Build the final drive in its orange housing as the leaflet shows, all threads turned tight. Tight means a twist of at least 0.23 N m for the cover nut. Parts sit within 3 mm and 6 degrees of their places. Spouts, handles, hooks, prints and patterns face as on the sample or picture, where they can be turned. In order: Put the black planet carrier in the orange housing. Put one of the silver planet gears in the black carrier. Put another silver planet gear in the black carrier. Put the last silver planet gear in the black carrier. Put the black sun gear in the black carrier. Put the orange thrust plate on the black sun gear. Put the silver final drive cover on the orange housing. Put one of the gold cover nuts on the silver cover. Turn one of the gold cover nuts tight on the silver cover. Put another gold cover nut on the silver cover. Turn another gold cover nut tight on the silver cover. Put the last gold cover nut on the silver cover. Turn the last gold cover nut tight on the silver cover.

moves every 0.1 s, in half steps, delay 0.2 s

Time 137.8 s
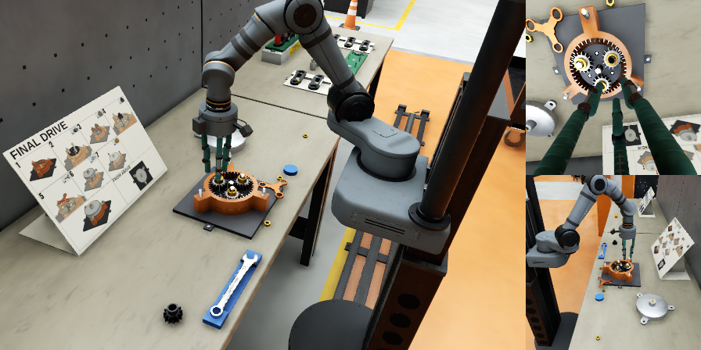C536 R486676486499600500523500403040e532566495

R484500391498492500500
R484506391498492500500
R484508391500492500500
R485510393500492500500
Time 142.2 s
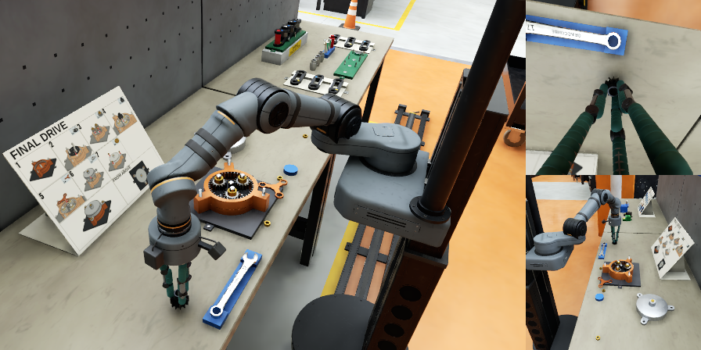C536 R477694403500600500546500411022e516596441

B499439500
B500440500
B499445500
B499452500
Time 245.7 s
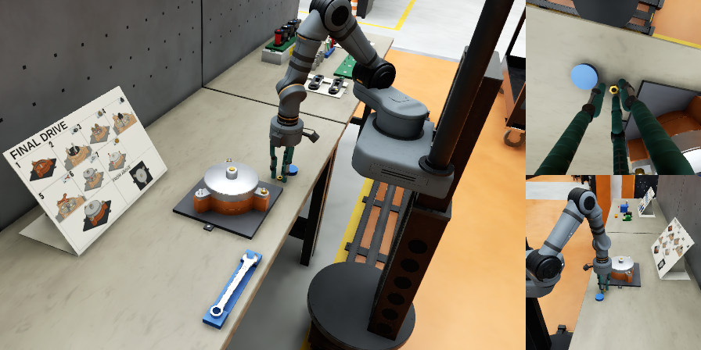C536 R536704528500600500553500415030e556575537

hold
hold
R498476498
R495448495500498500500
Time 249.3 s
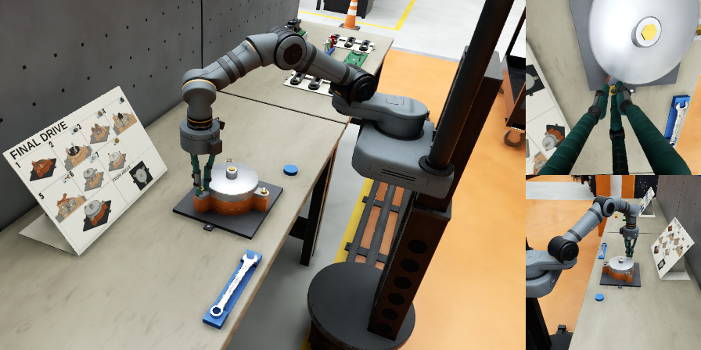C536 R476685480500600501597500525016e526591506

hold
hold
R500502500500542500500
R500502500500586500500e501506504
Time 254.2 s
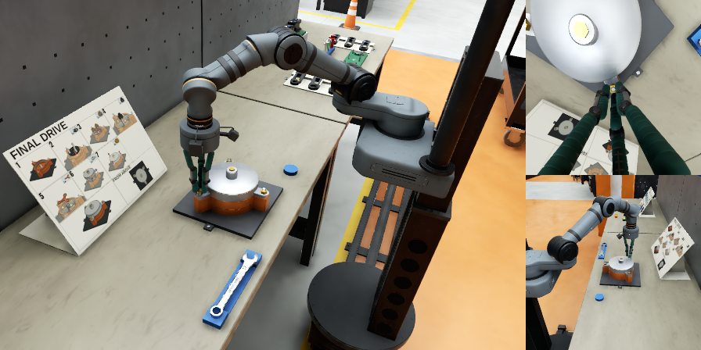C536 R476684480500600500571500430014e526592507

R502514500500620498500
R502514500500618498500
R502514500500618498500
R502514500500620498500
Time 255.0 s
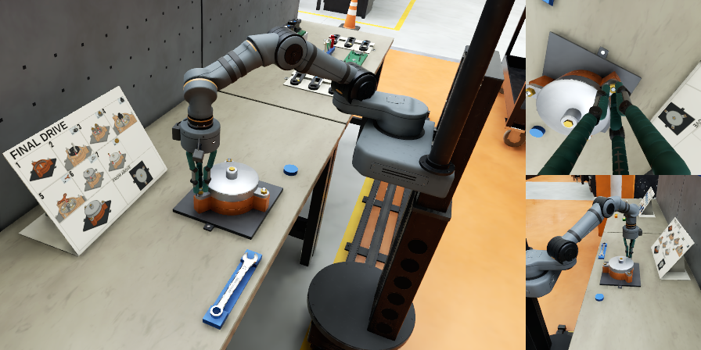C536 R476684480499600500417499445014e526592507

R500514500500620498500e498508500
R500514500500620498500e498506500
R500514500502618498500e500510500
R500514500502618498500
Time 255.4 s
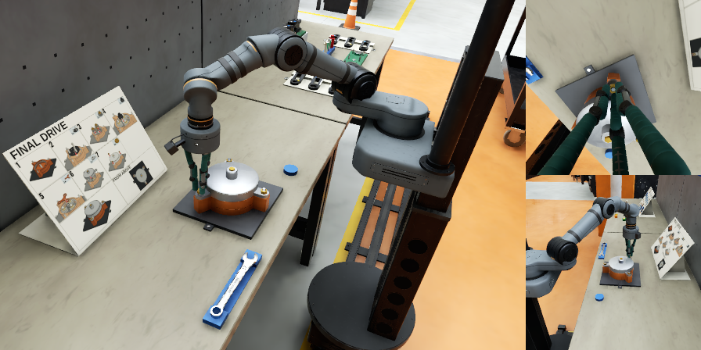C536 R476684480499600500405500530014e526593507

R500514500500612498500
R500514500500570500500
R500514500500526500500
hold
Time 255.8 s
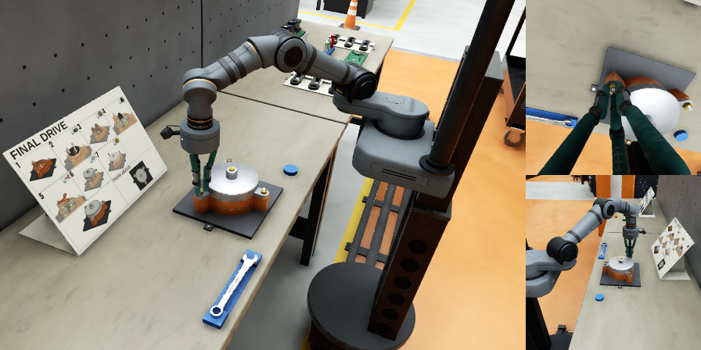C536 R476684480499600500456500590014e526593507

hold
R500504500502502498503
R500496500502494498500
R500494500500452500500
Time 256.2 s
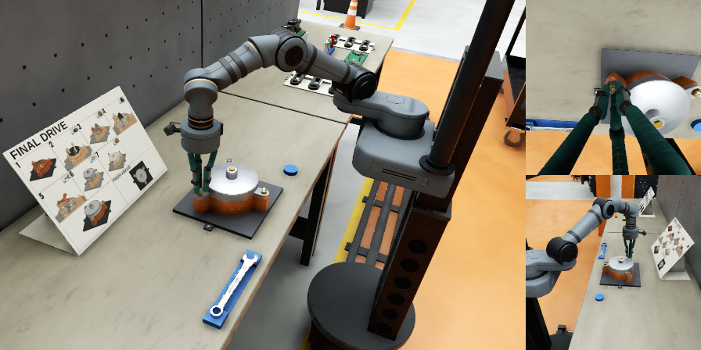C536 R476684480499600500460500592014e526593507

R500496500500406500497
R500498500500386500500
R500500498500382500500
R500500500500382500500
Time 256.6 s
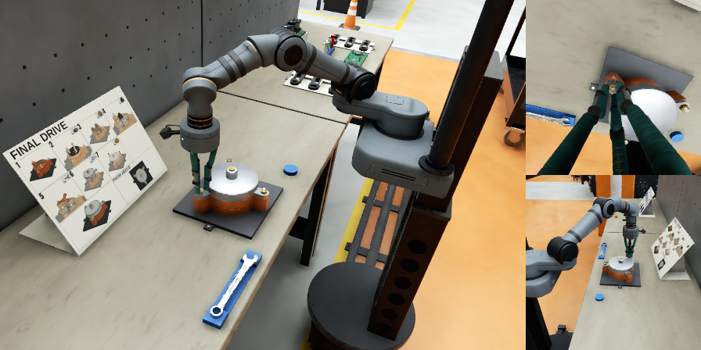C536 R476683480500600500423500564014e526592507

R500500502500382500500
R500500500500382500500
R500500500500380500500
R500500500500382500500e501506504
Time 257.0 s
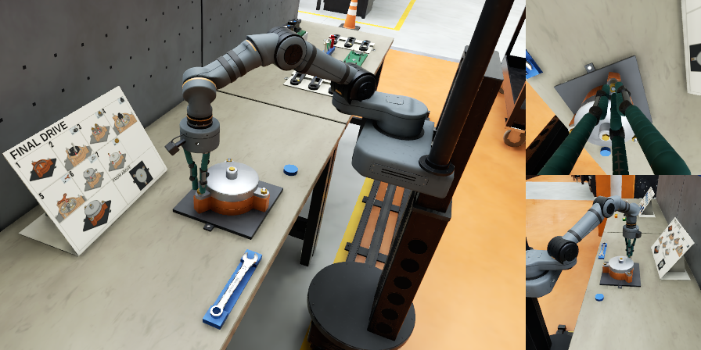C536 R476683480500600500402500480014e526591506

R500500500500382500500
R500500500500382500500
R500502500500382500500
R500502500500382500500
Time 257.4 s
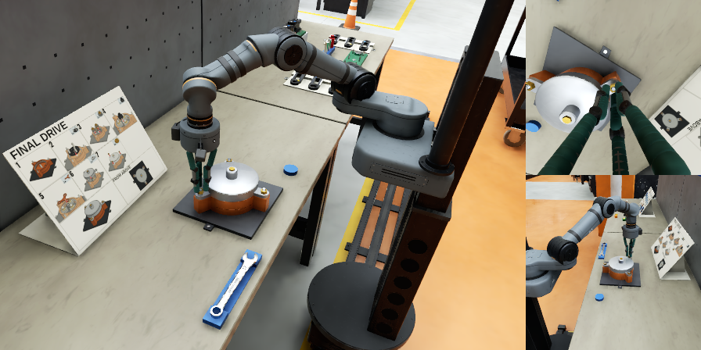C536 R476683480500600500455500411014e526592507

R500500500500382500500
R500498500500382500500
R500500500500382500500
R500502500500382500500
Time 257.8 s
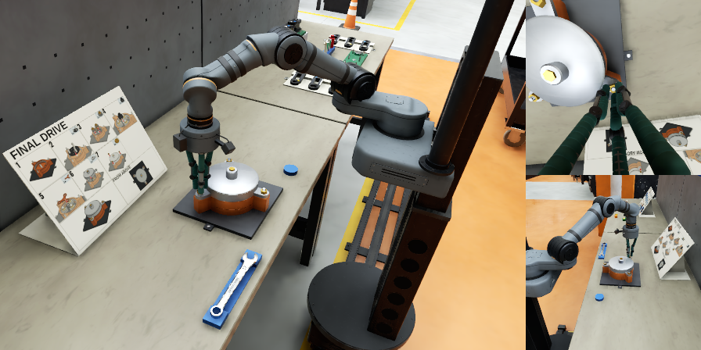C536 R476683480500600500542500409014e526591507

R500502500500382500500
R500500500502382500500
R500500500502380500500
R500500500500382500500
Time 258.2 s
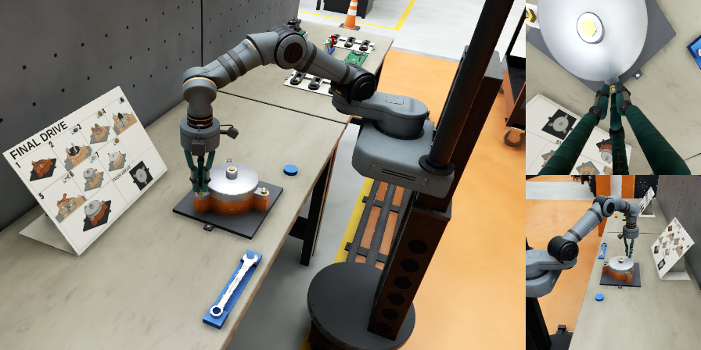C536 R476683480500600500597500475014e526591506

R500502502500390500500
R500508500500432500500e500508502
R500516498500484500500e498516502
R498512500500546500500
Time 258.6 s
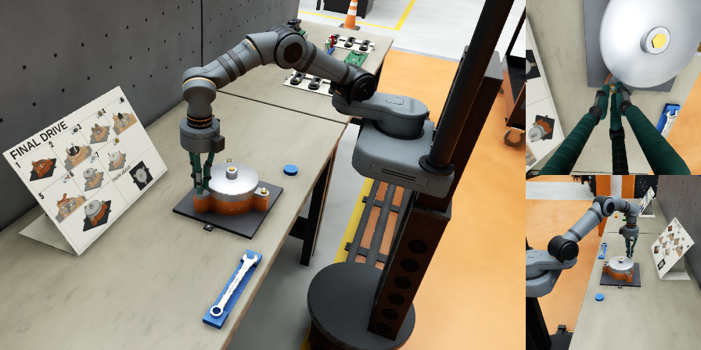C536 R476683480500600500584500555014e526591506

R498512500500594500500
R498512500500616498500
R498512500500620498500
R500512502500622498500
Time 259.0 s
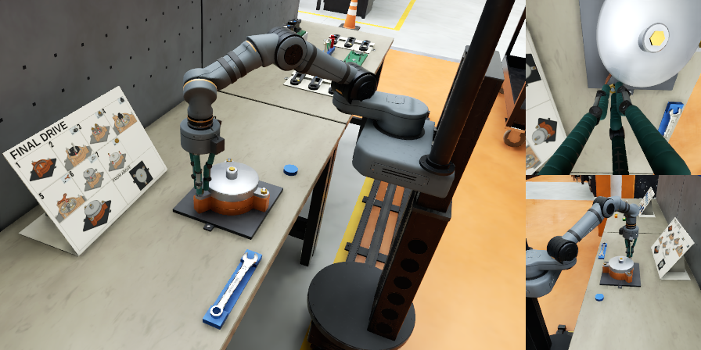C536 R476684480500600500599500516014e526592506

R500512502500622500500
R500512502500622498500
R500512502500620498500e496510501
R500512502502620498500e498512500
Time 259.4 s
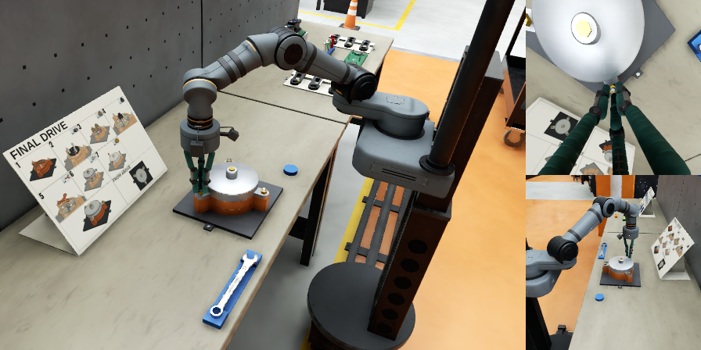C536 R476684480499600500574500432014e526591506

R500512502500622498500
R500512502500622498500
R502512502500620498500
R502512502500620498500
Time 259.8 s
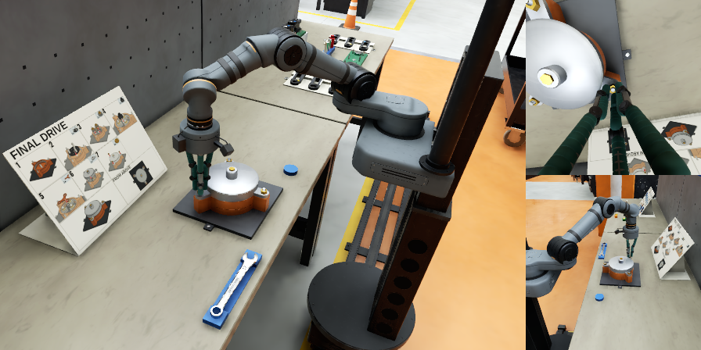C536 R476684480499600500493500400014e526592507

R502512502500620498500
R502512502500620498500
R502512500502622498500e502512502
R502512500502622498500
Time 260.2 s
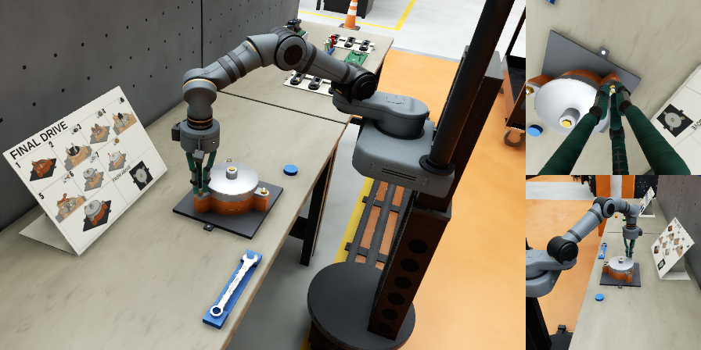C536 R476684480499600499418499443014e526592507

R502512500500620498500
R502512500500620498500
R502512500500622498500
R502512500500622498500
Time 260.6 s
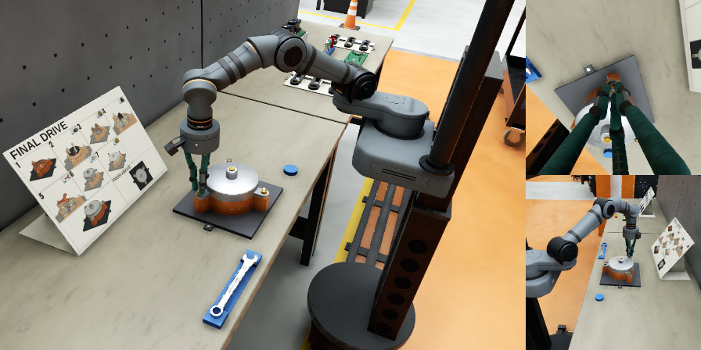C536 R476684480499600500404499528014e526593507

R502512500500612498500
R502512500502570498500
R500512498502526498500
R500512498500506500500
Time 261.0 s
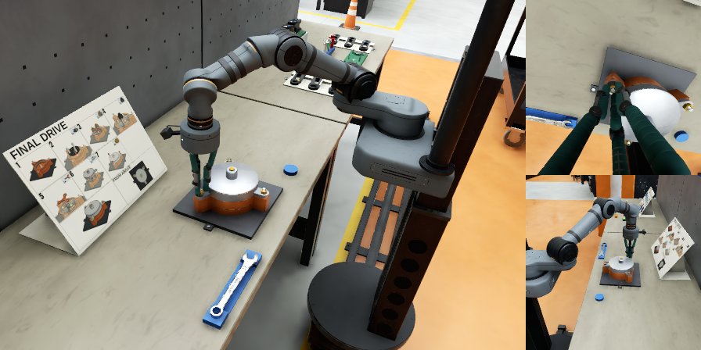C536 R476684480499600500456500590014e526593507

R500512500500502500500
hold
R500510498500502498503
R500502498
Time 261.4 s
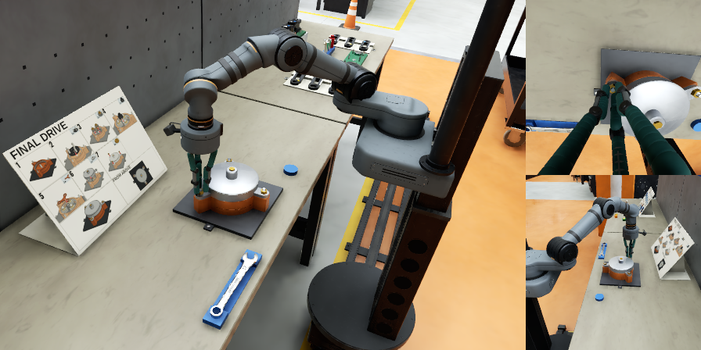C536 R476684480499600500460500592014e526593507

R500496500500492500500
R500494500500450500497
R502494500500406500500
R502498500500386500500
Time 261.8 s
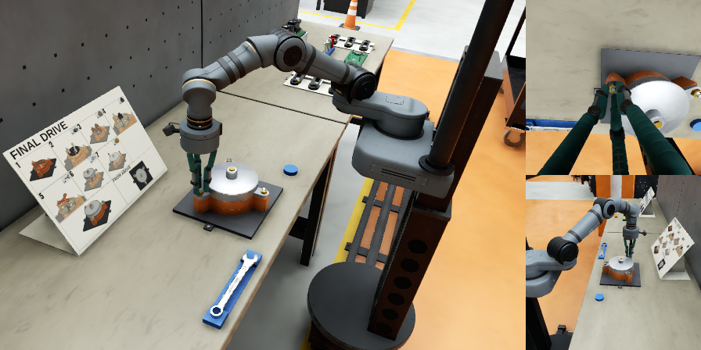C536 R476684480500600500454500589017e526592507

R500502500500382500500e500504502
R498502500500382502500
R500500500500382502500
R500500498500382500500
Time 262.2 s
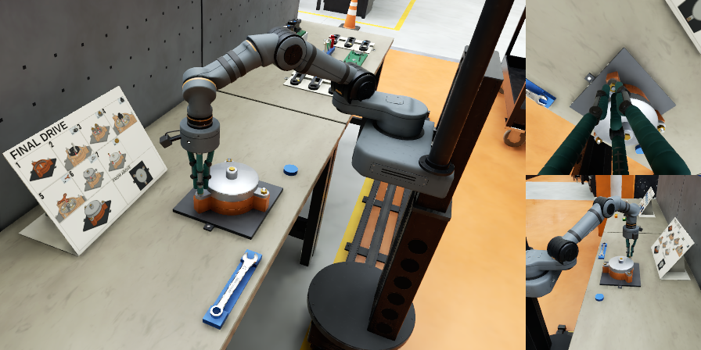C536 R476683480500600500403500524014e526592507

R500500498500382500500
R500500500500382500500
R500500502500382500500
R500500502500382500500
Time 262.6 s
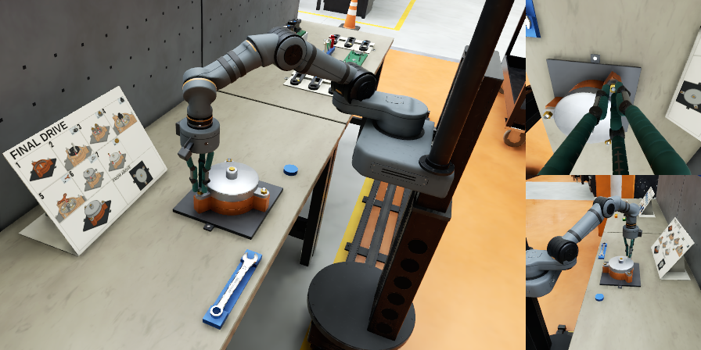C536 R476683480500600500421500439014e526591507

R500500500500382500500
R500500500500382500500
R500500500500382500500
R500500500500382500500e498506500
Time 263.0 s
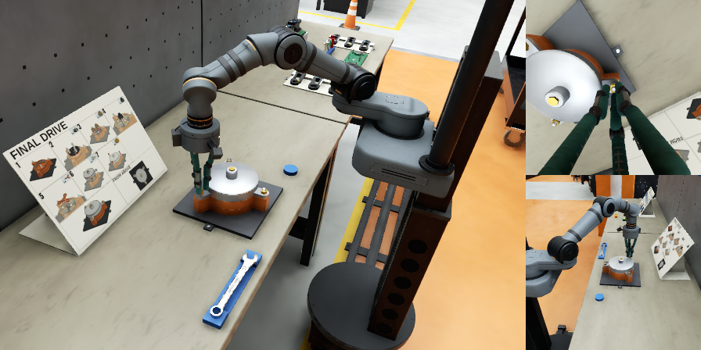C536 R476683480500600500498500400014e526591507

R500500500500382500500
R500500500500382500500
R500500500500382500500
R500500500500382500500
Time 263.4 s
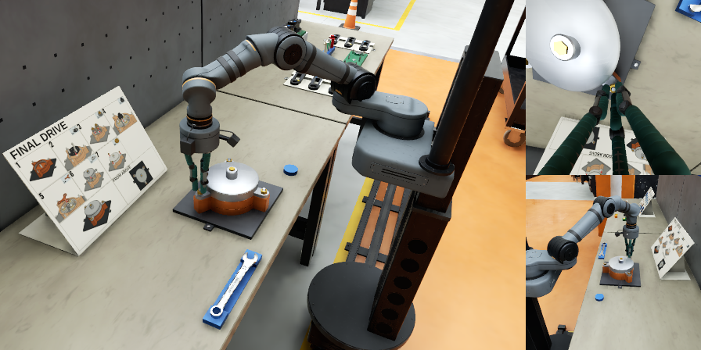C536 R476683480500600500577500436014e526591507

R500500500500382502500
R500500500500382502500
R500502500500390500500
R500510500500432500500
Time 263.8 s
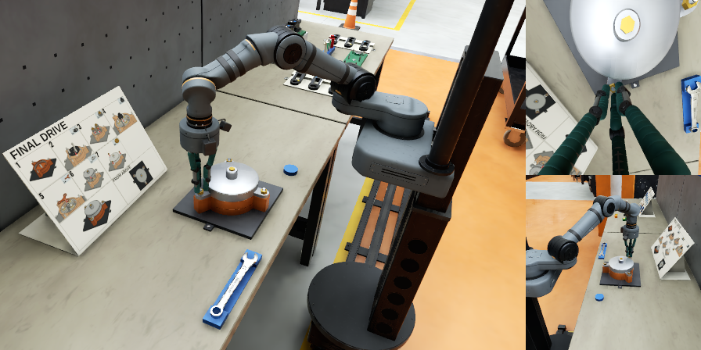C536 R476683480500600500598500520014e526590506

R500518500500484500500
R500512500500546500500
R500512500502594498500e498514500
R500512500502616498500
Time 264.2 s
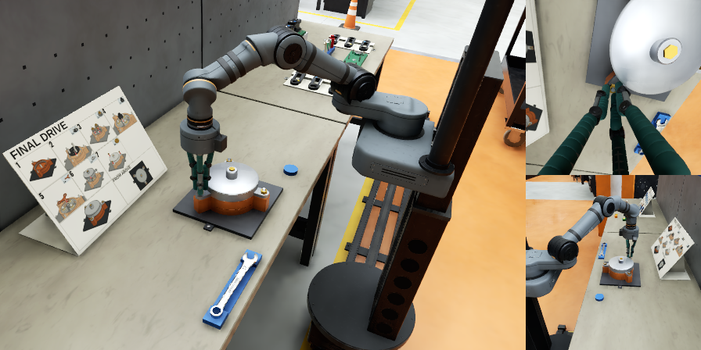C536 R476684480499600500585501552014e526591506

R500512500500622498500
R500512500500620500500
R500512500500620498500
R500512502500620498500
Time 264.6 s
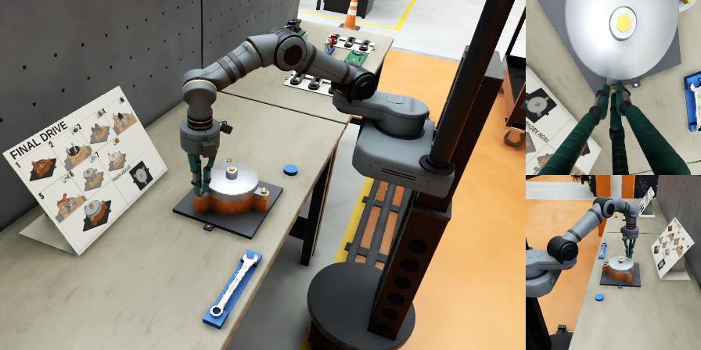C536 R476684480500600500596500471014e526592506

R500512502500622498500
R500512502500620498500
R500512502500620498500e499510504
R500512502500622500500e498512502
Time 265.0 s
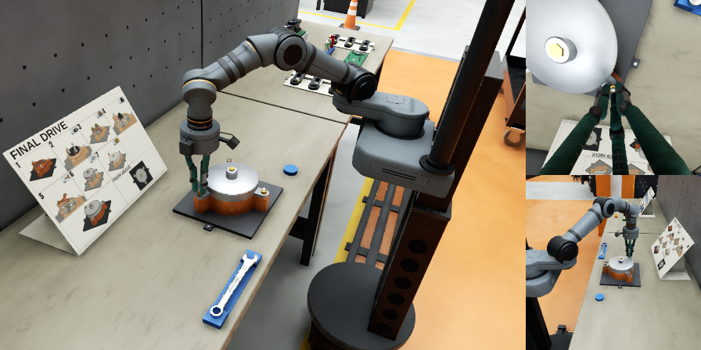C536 R476684480500600500537500407014e525592506

R500512502500622500500
R500512500500620498500
R500512500500620498500
R502512500500620498500
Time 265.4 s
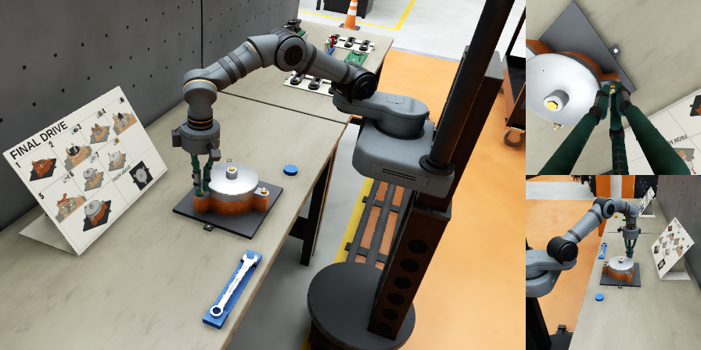C536 R476684480499600500451499413014e526592507

R502512500500622498500
R502512500500622498500
R502512500502620498500e500512500
R502512500502620498500
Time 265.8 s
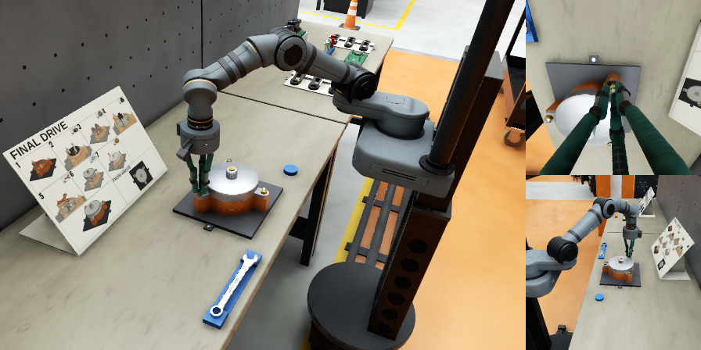C536 R476684480499600499401499485013e526592507

R502512500500620498500
R502512500500620498500
R500512500500612498500
R500512500500572498500
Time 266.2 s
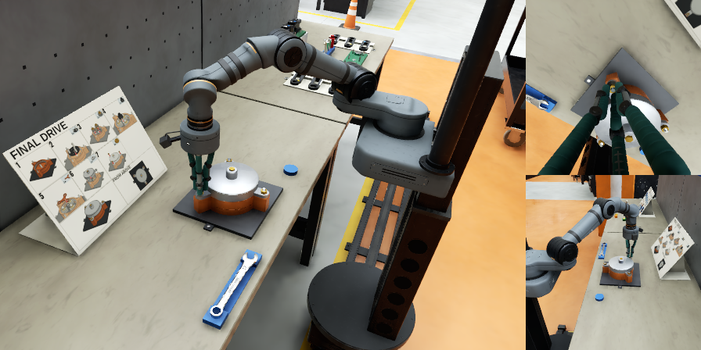C536 R476685480499600500426500567013e526593507

hold
R500512500502506500500
hold
hold
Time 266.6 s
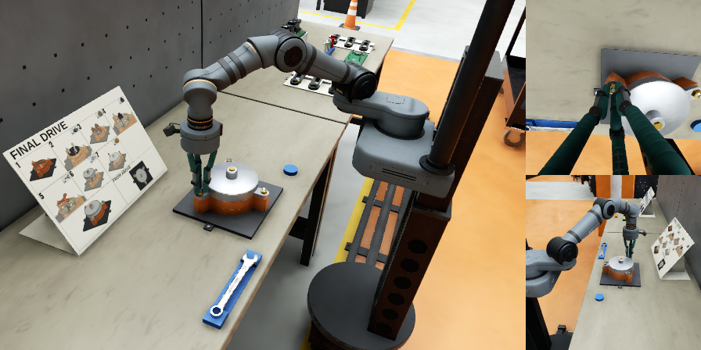C536 R476685480500600500460500592013e526593507

R500502500500500498503
R500494500500492498500
R500494500500452500500
R502496500500408500497
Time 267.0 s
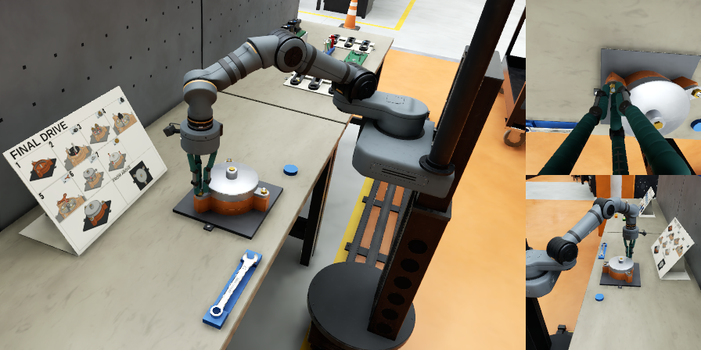C536 R476684480500600500459500591015e526593507

R500498500500386500500
R498500498500382500500
R500502500500382500500
R502500500500380500500
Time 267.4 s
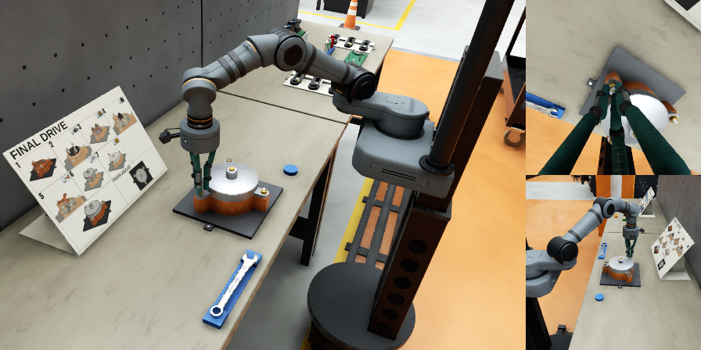C536 R476684480500600500411500545014e526592507

R500500500500382500500e503504504
R500500500500382500500
R500500502500382500500
R500500500498382500500
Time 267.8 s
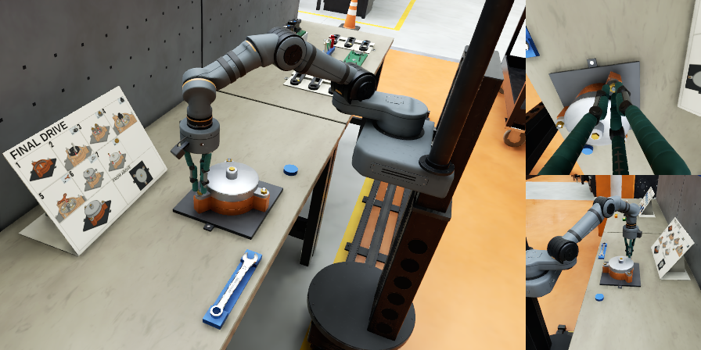C536 R476684480500600500409500458014e526592507

R500500500500382500500
R500500500500382500500
R500500500500382500500
R500500500500380500500
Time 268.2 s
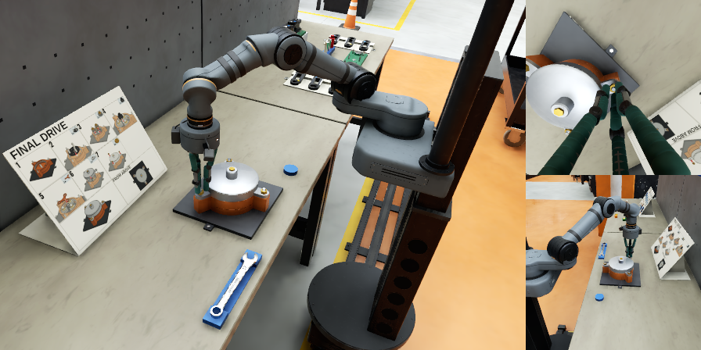C536 R476684480500600500476500403014e526591506

R500500500500382500500
R500500500500382500500
R500500500500382500500
R500500500500382500500e500506502
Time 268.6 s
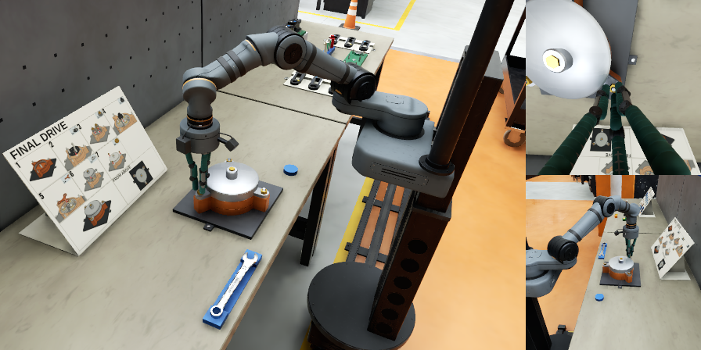C536 R476684480500600500560500420014e526591506

R500502500500382500500
R500502500500382500500
R500500500500382500500
R500500500500390500500
